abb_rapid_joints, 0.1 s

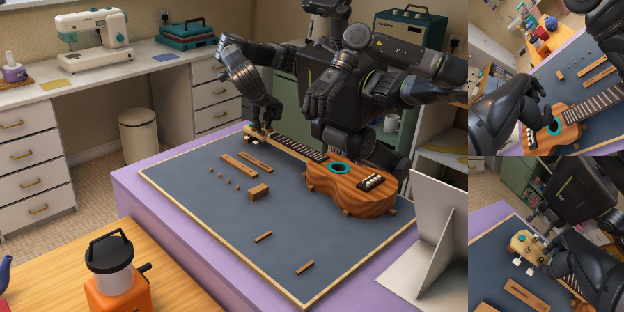R joints 119 0 -99 62 -38 112 59, 427 26 97, 0 1 -100, -99 -14 0, 11, tips 15 28 124, 15 65 125, 6 43 71, -10 41 64, -22 40 57. L joints 150 60 -104 119 95 -85 59, 434 236 203, 0 0 -100, -100 0 0, 10, tips 17 -29 106, 17 -65 108, 6 -43 74, -10 -40 66, -21 -39 59. Torso joints 166. Base. Camera 1245 870 686, -55 -66 -51, -77 64 -1
T_ROB_R: MoveAbsJ [119.2,-0.3,-99.1,62.1,-37.9,112.0,59.0], vmax, fine, tool0;
T_ROB_R: g_MoveTo 11.0;
T_ROB_R: Set_thumb [15.3,28.3,124.1];
T_ROB_R: Set_index [15.0,65.2,125.5];
T_ROB_R: Set_middle [6.5,43.4,70.6];
T_ROB_R: Set_ring [-9.8,40.6,64.1];
T_ROB_R: Set_little [-21.9,39.9,57.1];
T_ROB_L: MoveAbsJ [150.4,59.9,-103.8,119.2,94.5,-84.6,58.6], vmax, fine, tool0;
T_ROB_L: g_MoveTo 10.1;
T_ROB_L: Set_thumb [17.3,-28.9,106.3];
T_ROB_L: Set_index [17.5,-64.6,108.0];
T_ROB_L: Set_middle [6.3,-43.4,74.2];
T_ROB_L: Set_ring [-9.9,-40.2,66.0];
T_ROB_L: Set_little [-21.1,-38.8,59.5];
Set_torso [166.2];
Set_base [0.0,0.0,0.0];

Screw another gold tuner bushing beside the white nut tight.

T_ROB_R: MoveAbsJ [126.8,-7.5,-109.7,61.6,-39.3,116.9,28.5], vmax, fine, tool0;
T_ROB_R: g_MoveTo 10.7;
T_ROB_R: Set_thumb [15.4,28.2,124.1];
T_ROB_R: Set_index [14.9,64.9,125.4];
T_ROB_R: Set_middle [6.5,43.4,72.6];
T_ROB_R: Set_ring [-9.8,40.6,66.1];
T_ROB_R: Set_little [-21.9,39.9,59.1];
T_ROB_L: MoveAbsJ [150.3,60.0,-103.3,119.2,94.6,-84.9,58.5], vmax, fine, tool0;
T_ROB_L: Set_thumb [17.3,-29.0,106.3];
T_ROB_L: Set_index [17.2,-65.1,107.8];
T_ROB_L: Set_middle [6.3,-43.6,74.5];
T_ROB_L: Set_ring [-9.9,-40.2,66.2];
T_ROB_L: Set_little [-21.6,-38.8,59.5];
Set_base [0.2,0.0,0.0];
